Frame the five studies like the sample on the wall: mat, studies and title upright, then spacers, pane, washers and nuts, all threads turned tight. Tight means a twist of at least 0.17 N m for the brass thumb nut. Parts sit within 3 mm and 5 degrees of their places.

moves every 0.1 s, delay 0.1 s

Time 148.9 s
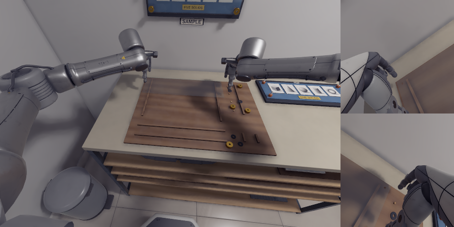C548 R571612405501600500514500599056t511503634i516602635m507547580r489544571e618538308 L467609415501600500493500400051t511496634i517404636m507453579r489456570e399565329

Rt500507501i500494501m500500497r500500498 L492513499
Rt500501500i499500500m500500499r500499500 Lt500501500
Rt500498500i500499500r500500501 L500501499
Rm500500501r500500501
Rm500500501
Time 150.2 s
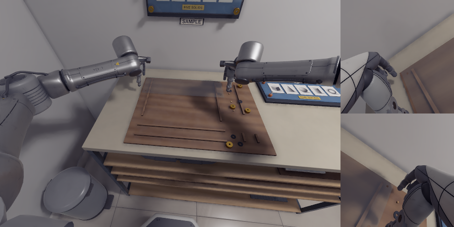C548 R570614405500600500514500599053t511503634i516599636m507547580r489543571e618540308 L461614415500600500494500400054t511497634i516401635m507453580r489456571e395567326

hold
R500504498501499500500 L499504497500499500500
R500510498 L499509495e501503500
R500514498 L500514496
R499514499 L501514498
R499512499 L502512498500500499500
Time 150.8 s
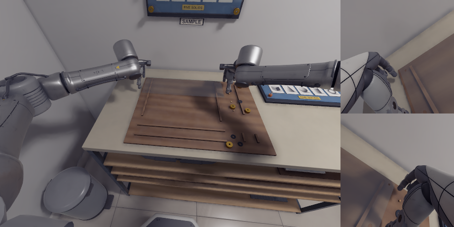C548 R570618404500600500513500599053t511503634i516599636m507547580r489543571e618542308 L461618414500600500495500400054t511497634i516401635m507453580r489456571e395569326

R499507499 L501507498
R498502499 L502503498
R496500499 L504500499
R494499499 L506499499
R493499500e495499504 L506499498
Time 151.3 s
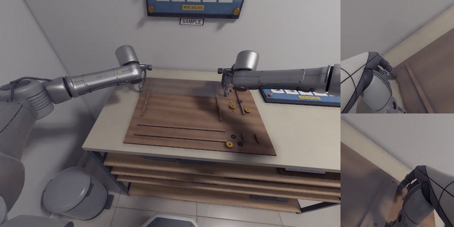C548 R569622404500600500513499599053t511503634i516599636m507547580r489543571e617545309 L462622414500600500495500400054t511497634i516401635m507453580r489456571e396571326

Re495499504 L505499498
Ri501501500
R495497499 L505497498
R495494499i502501500 L505495498
R495488499 L504488499
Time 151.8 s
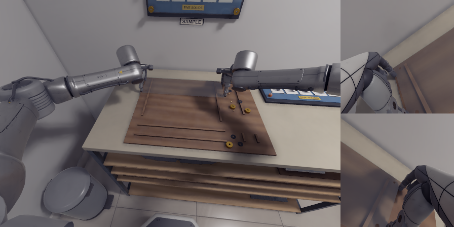C548 R569622405501600500513500599054t511503634i515599635m507547580r489543571e616544309 L463622414500600500495500400055t511498634i515401635m507453580r489456571e396571326

R495481499 L504481498
R495474499 L504474498i502501501
R495470499i503500500 L505471498
R495474499e497486501 L505474498i503501501
R495480499500500501500e496489502 L505480498t500499501
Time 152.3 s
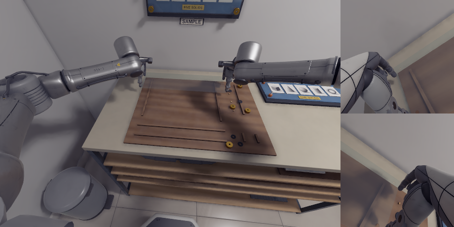C548 R569613404501600500513499599054t511503634i515599635m507547580r489543571e617539308 L463613414500600500495500400055t511498634i515401636m507453580r489456571e396567327

R495488499e496493502 L505488499t500497501i502499500
Lt500493500i501503500m500500499r500500499
Lt500491500i501506500m500500496r500500497
Ri503500500 Lt500492500
R495497499 Lt500494500m500500497r500500497
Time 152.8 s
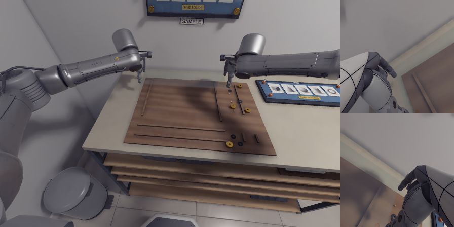C548 R569608404500600500513500599054t511503634i515599635m507547580r489543571e617536308 L463608414500600500495500400052t511496634i515402636m507453579r489456570e396564327

Ri504500501 Lt500496500i501503500m500500497r500500497
Lt500498500i501501500m500500497
Lt500499500m500500499r500499499 B500496500
Li502500500m500500501 B500490500
L506497498m500500502r500500502 B500482500
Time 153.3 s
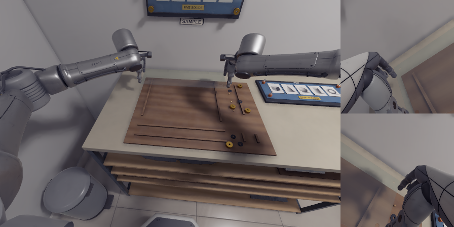C548 R569608404501600500513500599054t511503634i516600636m507547580r489543571e618536308 L463608414500600500495500400053t511497634i515403635m507453574r489456566e396564327

Rt500499500 Lt500498500i502499500m500500503 B500475500
Lt500499500r500501502 B500468500
Ri503499500 Lm500500502r500500502 B500462500
Rt500501500i502500500 B500455500
Rt500506500i500495500m500500499r500500498 Lm500500501 B500449500
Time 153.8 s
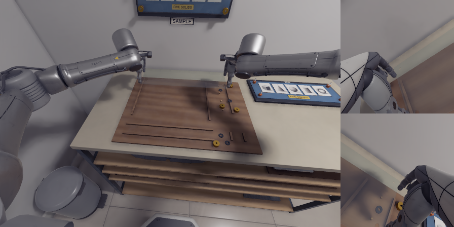C548 R569608404501600500513500599054t511503634i516599636m507547580r489543571e618536308 L463608414500600500495500400054t511498634i515402635m507453577r489456568e396564327

Rt500507500i500494500m500500496r500500497 Lm500500501r500500501 B500444500
Rt500505500r500500497 B500440500
Rt500503500i501497500m500500497r500500497 Lm500500501 B500436500
Rt500502500i501499500m500500497r500501497 B501432500
Rt500501500m500500499r500501499 B501430500
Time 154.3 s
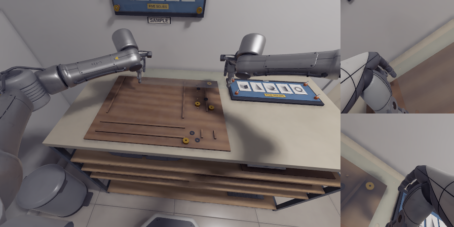C548 R569608404501600500513500599052t511504634i515597635m507547576r489543568e618536308 L463608414500600500495500400054t511497634i515402635m507453578r489456570e396564327

Ri502500500 B500428500
Rt500501500i502500501m500500502r500500502 L505498498 B500427500
Rm500500502 B500426501
Rt500501500m500500502r500499502 B500427500
Rm500500502 B500428500
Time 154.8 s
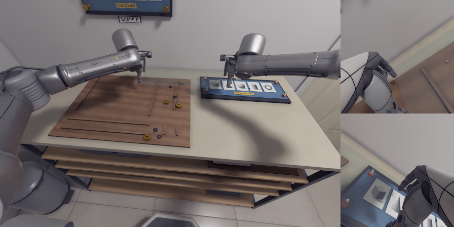C548 R569608404500600500513500599053t511503634i515598635m507547576r489544568e617536308 L463608414500600500495500400054t511497634i515402635m507453579r489456570e396564327

Ri501500500 B500430500
Rr500500501 B500432500
B500436500
Rm500500501 B500440500
B500445500
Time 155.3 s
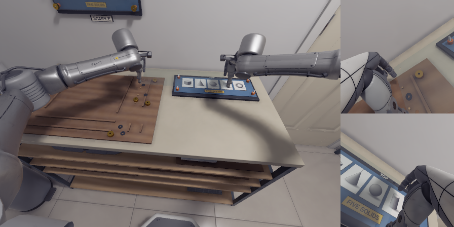C548 R569608404500600500513500599053t511503634i515598635m507547578r489543570e617536308 L462608414500600500495500400054t511497634i515402635m507453579r489456570e395564327

B500450500
B501456500
B500462500
B500468500
B500475500
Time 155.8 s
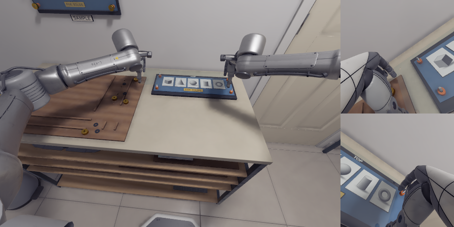C548 R568608404500600500512500599053t511503634i515598635m507547579r489544570e617536308 L462608414500600500495500400054t511497634i515402635m507453579r489456570e395564327

Rr500500501 B500483500
B500490500
hold
hold
hold
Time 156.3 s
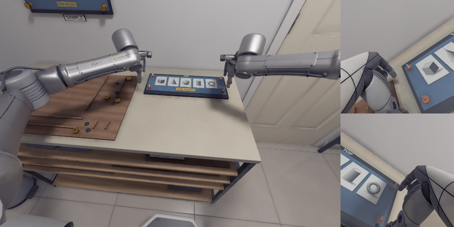C548 R568608404500600500512500599053t511503634i515598635m507547579r489544571e617536308 L462608414500600500495500400054t511497634i515402635m507453579r489456570e395564327

hold
hold
R500498501 L509498501
R504498505 L513498505
R510499509500501501500 L519499511
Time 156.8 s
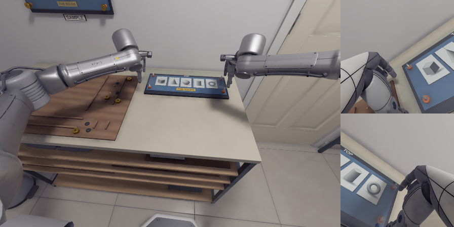C548 R569608405500600500512500599053t511503634i515598635m507547579r489544571e618536308 L463608414500600500495500400054t511497634i515402635m507453579r489456570e396565328

R514501511 L523501514500501500500
R511503509501502500500 L521503511
R504504504 L514504506
R498502501 L507502501
hold
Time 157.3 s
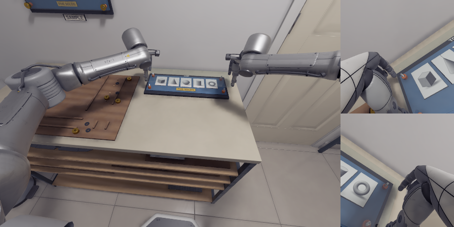C548 R576610409501600500514500599053t511503634i515598635m507547579r489544571e617538308 L470610420499600499494499400054t511497634i515402635m507453579r489456570e405565331

R495497499500500501500
hold
hold
hold
R493500501 L502500498
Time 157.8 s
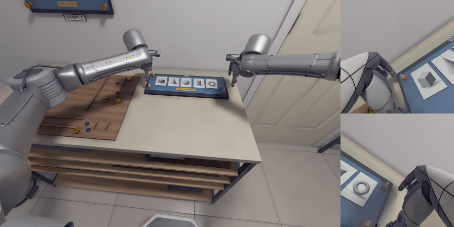C548 R576610409500600500514500599053t511503634i515598635m507547579r489544571e617538308 L470610421499600500494500400054t511497634i515402635m507453579r489456570e405566332

R490503502 L499503498500499499500
R489504502501499500500 L498504497
R489503502 L498504497500499499500
R492502501 L501503497
R494502499500500501500 L503502498
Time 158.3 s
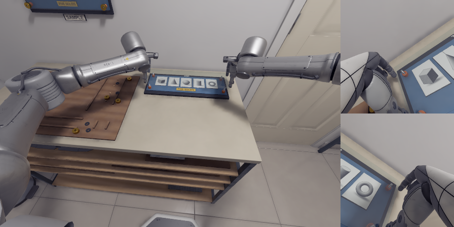C548 R574613411501600501513499599053t511503634i515598635m507547579r489544571e616540309 L468613420500600499495499400054t511497634i515402635m507453579r489456570e404567331

R495503499 L505502498
R495503499 L505503498
R495503499 L504503498
R495502499 L504502498
hold
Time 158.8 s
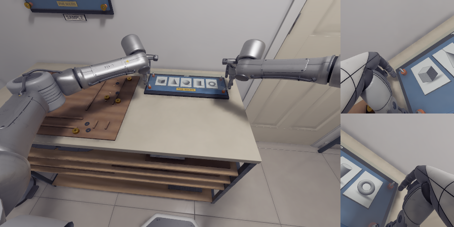C548 R574615410500600500512500599053t511503634i515598635m507547579r489544571e615541310 L468615420500600499495499400054t511497634i515402635m507453579r489456570e404568330

hold
hold
R495502499 L504503498
R495506499 L504507498
R495506500 L505507498
R496503500 L504503498
